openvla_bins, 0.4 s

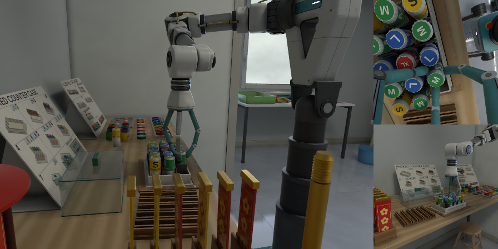R -20 95 844, -1 98 20, 82 12 -55, 31, tips 0 -22 199, 18 11 199, -19 11 199. Base. Camera 349, 2 -98 -21

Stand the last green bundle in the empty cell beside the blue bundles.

128 104 123 128 128 128 50 128 127 128 129 128 128 126 130 128 128 128 128
